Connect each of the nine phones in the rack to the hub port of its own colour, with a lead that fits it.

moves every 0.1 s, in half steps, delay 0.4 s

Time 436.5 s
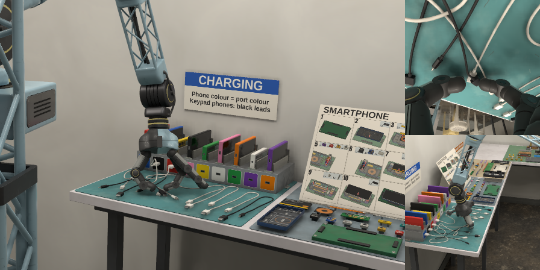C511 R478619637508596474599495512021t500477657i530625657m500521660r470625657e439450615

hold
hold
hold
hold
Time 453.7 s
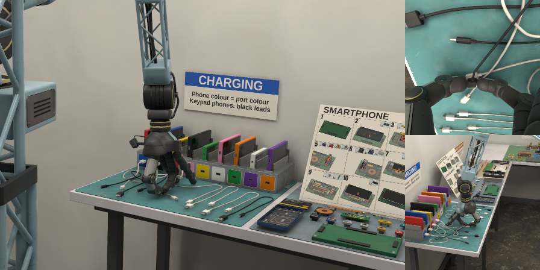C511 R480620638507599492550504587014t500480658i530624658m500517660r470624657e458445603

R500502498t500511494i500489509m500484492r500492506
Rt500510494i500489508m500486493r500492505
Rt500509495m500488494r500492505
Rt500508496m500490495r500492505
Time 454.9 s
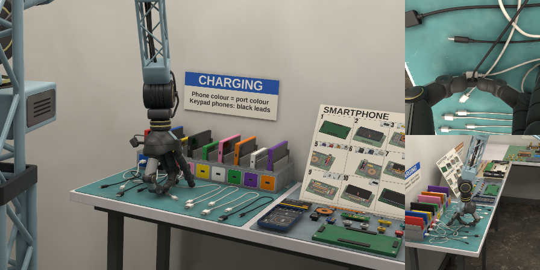C511 R480620639508599493550502587012t500481659i530616665m500516660r470610668e457445603

R498488498494500491500t500503498i500494504r500498501
R498484500496500489500i500495503r500502499
R500482500496500489500m500495498r500503498
R498482500496500489500
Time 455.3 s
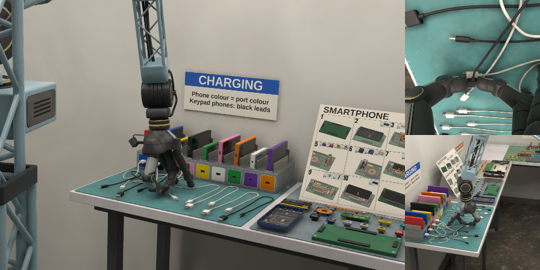C511 R480619638511599491550502587012t500481658i530612667m500516661r470604672e453444605

R498486500496500493500
R500492500497500495500m500496498r500502499
Ri500502499r500502498
R500500500t500503499r500502498
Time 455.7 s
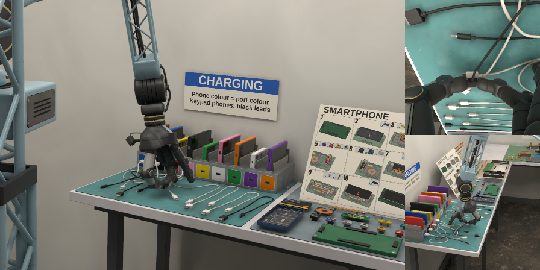C511 R480615638519598489550500586012t500481658i530607670m500516661r470606671e442441609

Rr500502499
hold
hold
Ri500501499
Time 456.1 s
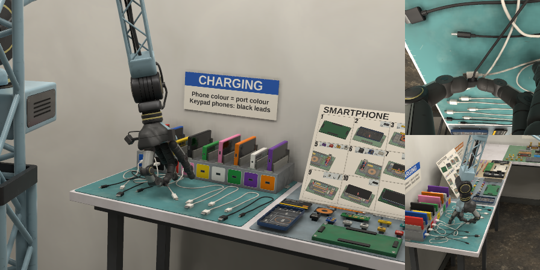C511 R480614638521597488550500586012t500481658i530608669m500517661r470608669e440441610

Ri500511492r500511492
Ri500517487r500516487
hold
Rr500508493
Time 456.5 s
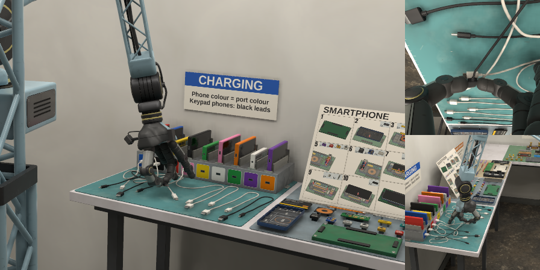C511 R480614638521597487550500586012t500481658i530609669m500517661r470610669e439441610

hold
hold
hold
hold
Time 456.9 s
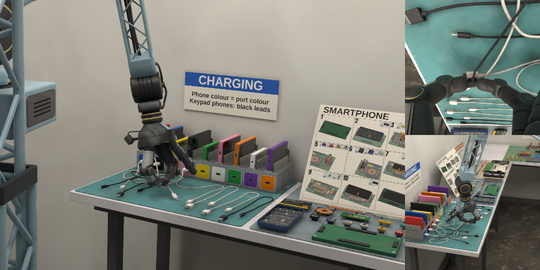C511 R480614638521597487550500586012t500481658i530625656m500517661r470625656e439441610

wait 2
R502486502
R503472504502496500500
R508466511503486504500
R516468517505472505500
R523478524510456508500
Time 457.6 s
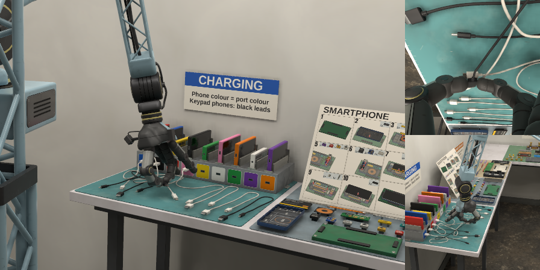C511 R480613638521597487550500586012t500481658i530626656m500517661r470627655e439440609

R524488526512444510500
R526496527514436507500
R529500531515434505500
R527504531517434503500
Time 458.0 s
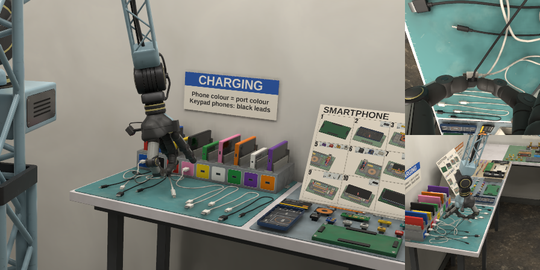C511 R483607642520598496532498595012t500481658i530626656m500517661r470627655e445435602

R527506531520434500500
R527508531522434495500
R527510531521436492500
R527512533522436489500
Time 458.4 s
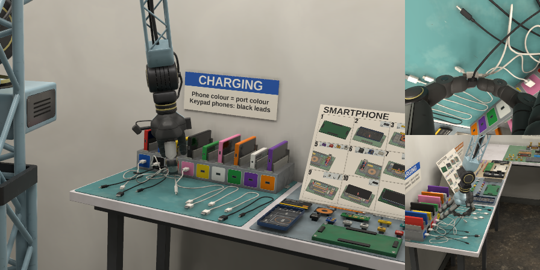C511 R489607649514598514484489598012t500481658i530626656m500517661r470627655e461435592

R530514535522438487500
R530514537523440485500e518530508
R531516539523444483500e498532529
R526518544519454484500e495534534
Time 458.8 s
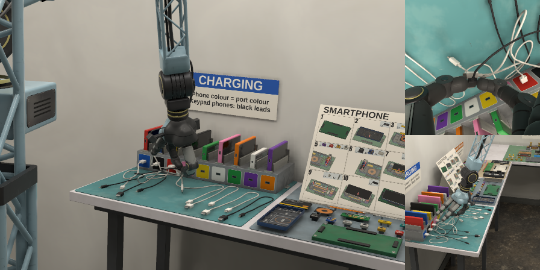C511 R494609656508594533439478576012t500481658i530626656m500517661r470627655e474440585

R529518543516468486500e503538526
R525514540511484492500e508532517
R517512531e510526508
R510506518e505514505
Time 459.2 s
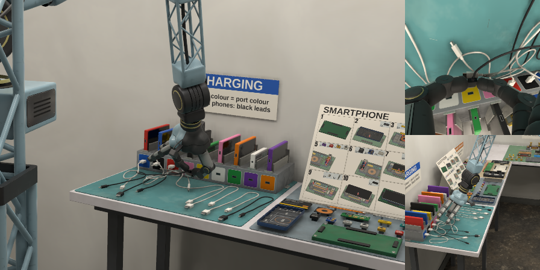C511 R500612665502587549411479541012t500481658i530626656m500517661r470627655e477447588

Re500504502
hold
hold
hold
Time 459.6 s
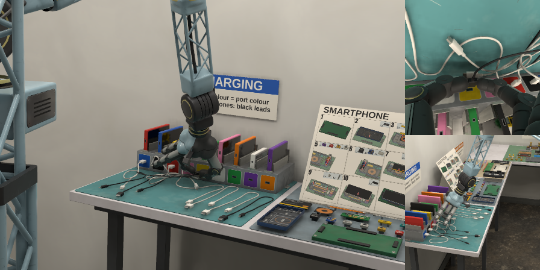C511 R504615671501585552408480534012t500481658i530626656m500517661r470627655e479453590

hold
hold
R493496487
R486490470
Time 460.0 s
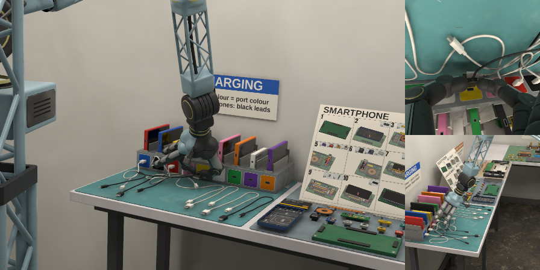C511 R504615671501585553408480534012t500481658i530626656m500517661r470627655e479453590

R476482454498502502500
R468478443495510505500
R466476444488528513500
R463476451484546522500
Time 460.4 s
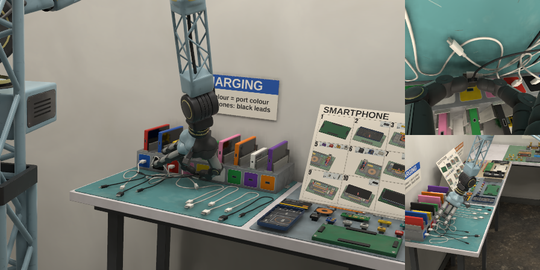C511 R503614668501585553408480534012t500481658i530626656m500517661r470627655e478451590

R469478458481556525500
R474482463478560523500
R473488469478564521500
R471494471479566519500
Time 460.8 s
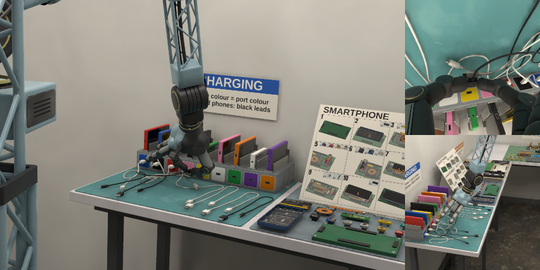C511 R496609657503588547419475553012t500481658i530626656m500517661r470627655e473441586

R474498473481566516500
R476502474481568514500
R478508474482568510500
R477512476483568506500
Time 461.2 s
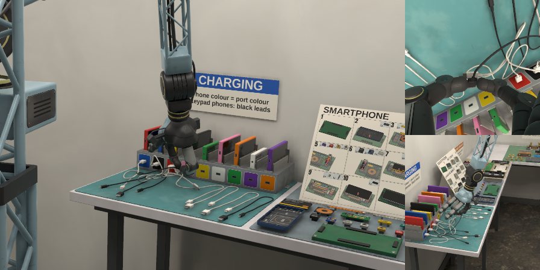C511 R491606650507594533452474584012t500481658i530626656m500517661r470627655e473436582

R477518478482568504500
R479524478484566501500
R484534481487554499500
R485540485491538496500
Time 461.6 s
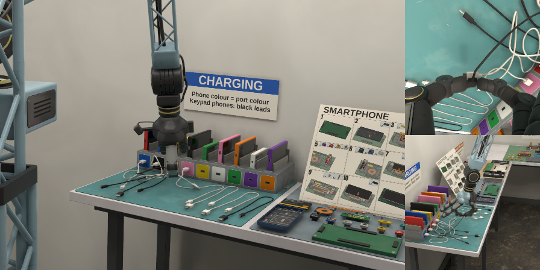C511 R485608643510599514509485599012t500481658i530626656m500517661r470627655e461434591

R490540490495518497500
R494536493498506498500
R499520496
R500506500500498500500
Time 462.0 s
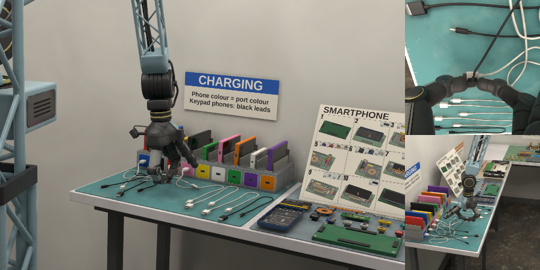C511 R482614639513599500548494588012t500481658i530626656m500517661r470627655e450439603

hold
hold
R500500500
hold
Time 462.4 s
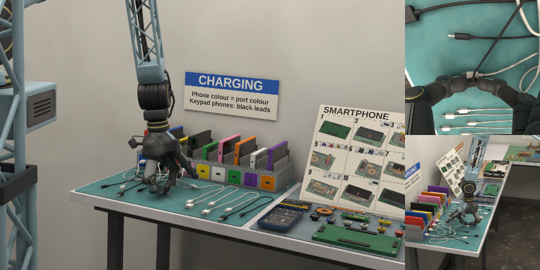C511 R481619638513599498550495586012t500481658i530626656m500517661r470627655e449443606

hold
hold
hold
hold
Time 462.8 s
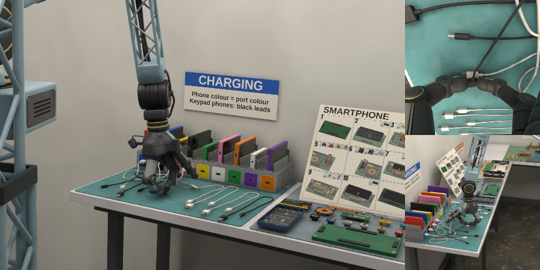C511 R481619638513599499550495587012t500481658i530626656m500517661r470627655e449443606

hold
hold
hold
hold
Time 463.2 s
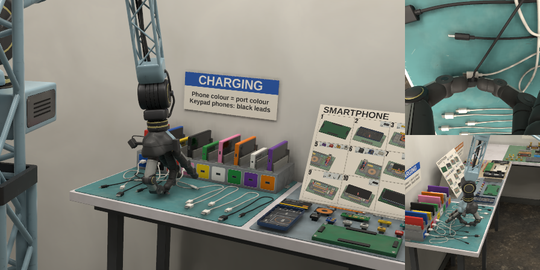C511 R481619638513599499550495587012t500481658i530626656m500517661r470627655e449443606

hold
hold
hold
hold
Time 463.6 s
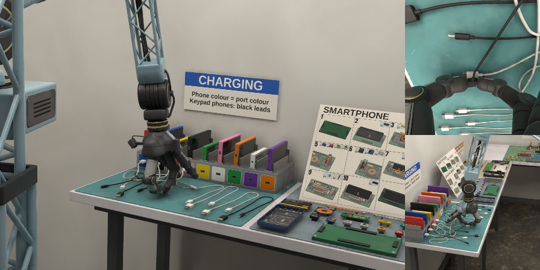C511 R481619638513599499550495587012t500481658i530626656m500517661r470627655e449443606

hold
hold
R500500500500500498500
R498502500497500496500
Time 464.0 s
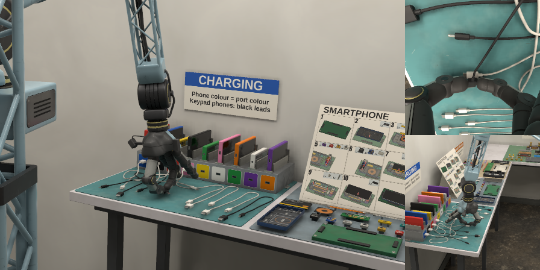C511 R481619638513599499550495587012t500481658i530626656m500517661r470627655e449443606

R498502500497500496500
R498502500497500496500
R500502500
R500502500500500498500
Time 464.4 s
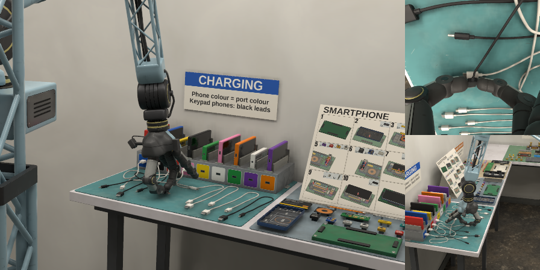C511 R481619638514599498550495587012t500481658i530626656m500517661r470627655e447443607

R502502500
R502502498
R504502497
R504504497
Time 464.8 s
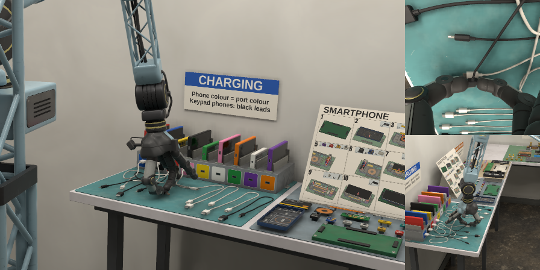C511 R481620638516599497550495587012t500481658i530626656m500517661r470627655e445444609

hold
R504504499
R504504499
R505502497
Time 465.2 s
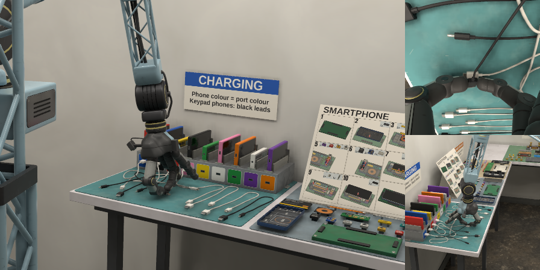C511 R481620638516599497549495587012t500482658i530626656m500517661r470627655e445444609

R505502497500500498500
R505500497499500496500
R502494500497500496500
R500490500497500496500
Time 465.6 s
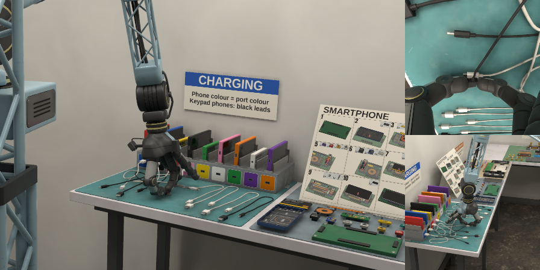C511 R482620637516599497549495587012t500482658i530626656m500517661r470627655e445444609

R502490500497500495500
R500490500
hold
R500498500500500498500
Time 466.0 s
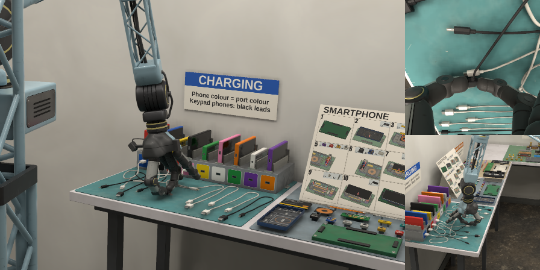C511 R483619637519598495549495587011t500482658i530626656m500516661r470627655e443444610

hold
R498500500
hold
R502498500
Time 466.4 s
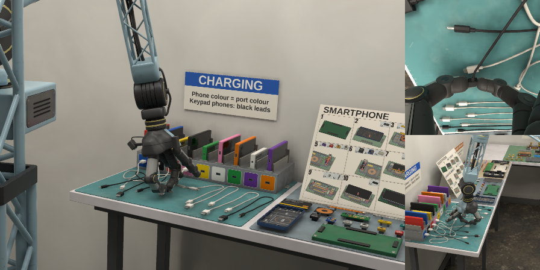C511 R483618637521598494549495587011t500482658i530626656m500516661r470627655e439443611

R500486502
R501472504
R506458507504490499500
R511454514508478498500
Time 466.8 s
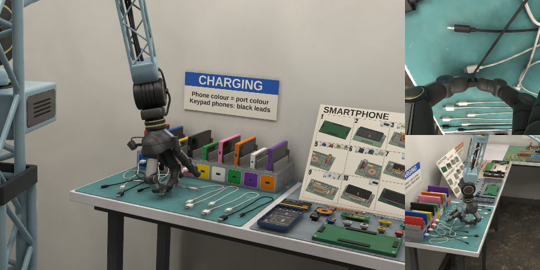C511 R483618637521598494549495587011t500482658i530626656m500516661r470627655e439443612

R515456523511462496500
R518466529515448493500
R521478530516438490500
R523486532518434488500
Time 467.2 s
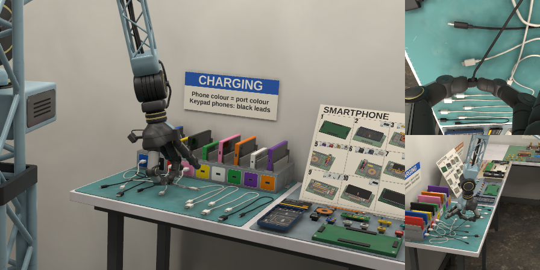C511 R484610639522598499542492590011t500482658i530626656m500516661r470627655e439436607

R523494532516434486500e475510519
R522498536513436485500
R522504538511436485500
R526510537511436485500
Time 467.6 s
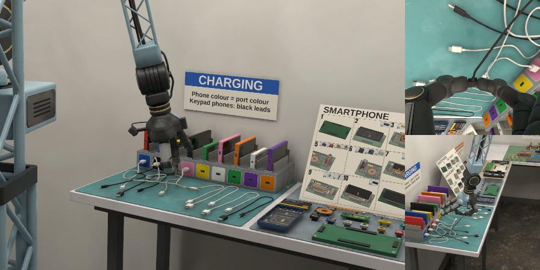C511 R489605646525595520499479598011t500482658i530626656m500516661r470627655e438433604

R530514537509436486500
R529520539510436488500
R530524545510438488500
R530526547510442490500
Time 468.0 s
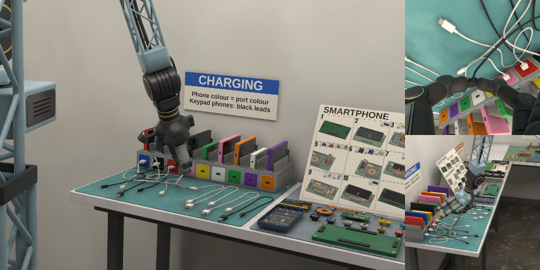C511 R494605654520590539451474583011t500482658i530626656m500516661r470627655e435438610

R529528549509452492500
R528528545505466495500
R524524538504482497500
R517516531
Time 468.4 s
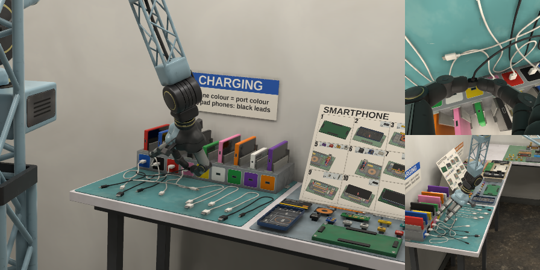C511 R500610664506586551416477550011t500482658i530626656m500516661r470627655e443449613

R508508519
hold
hold
hold
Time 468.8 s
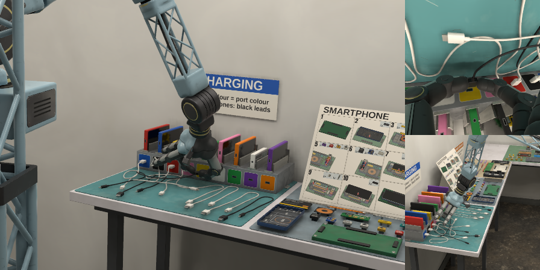C511 R505615672499585553409478534011t500482658i530626656m500516661r470627655e449458615

hold
hold
hold
hold
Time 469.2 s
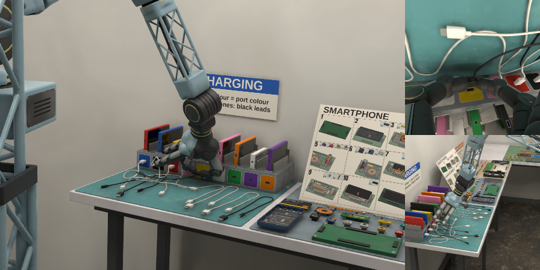C511 R505615673500584554409478535011t500482658i530626656m500516661r470627655e449458615

hold
hold
hold
hold
